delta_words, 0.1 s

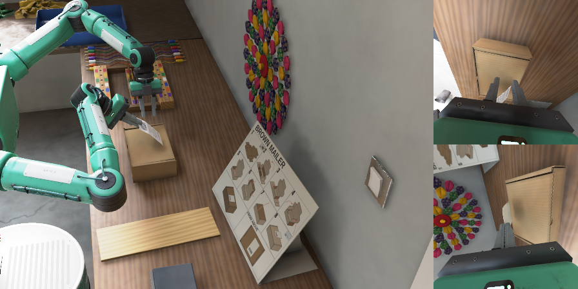R -247 981 1413, 75 62 22, -60 79 -16, 0. L -224 1012 1525, 9 94 -33, 96 0 26, 29. Base. Camera 1963, 2 60 80, 100 -3 0

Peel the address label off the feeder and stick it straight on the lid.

R down 6 tipright 1 L right 0 tipaway 0 B500500500
